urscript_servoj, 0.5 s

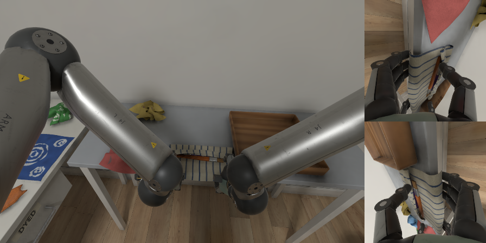R joints 108 18 -129 133 -69 -53 27, 507 -110 9, 72 5 -69, -69 7 -72, 60, tips 0 -39 145, 23 38 147, 0 38 147, -23 38 147. L joints 111 8 -131 130 -67 -49 33, 507 71 8, 72 -7 -69, 70 5 72, 59, tips 0 39 145, 23 -38 147, 0 -38 147, -23 -38 147. Torso joints 615. Base. Camera 139 7 550, 75 7 -65, 9 -100 0
servoj([1.8785, 0.3159, -2.2471, 2.3189, -1.1995, -0.9277, 0.4736]) # right
rq_move(134) # right
set_thumb([0.000, -0.039, 0.145]) # right
set_index([0.023, 0.038, 0.147]) # right
set_middle([0.000, 0.038, 0.147]) # right
set_ring([-0.023, 0.038, 0.147]) # right
servoj([1.9325, 0.1311, -2.2831, 2.2697, -1.1684, -0.8607, 0.5782]) # left
rq_move(135) # left
set_thumb([0.000, 0.039, 0.145]) # left
set_index([0.023, -0.038, 0.147]) # left
set_middle([0.000, -0.038, 0.147]) # left
set_ring([-0.023, -0.038, 0.147]) # left
set_torso([0.615])
set_base([0.000, 0.000, 0.0000])

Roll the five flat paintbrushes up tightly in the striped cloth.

servoj([1.9169, 0.3078, -2.2231, 2.3575, -1.2503, -0.8898, 0.5351]) # right
rq_move(133) # right
servoj([1.9721, 0.1227, -2.2678, 2.3051, -1.1946, -0.8301, 0.6233]) # left
rq_move(133) # left
set_thumb([0.000, 0.040, 0.145]) # left
set_torso([0.616])
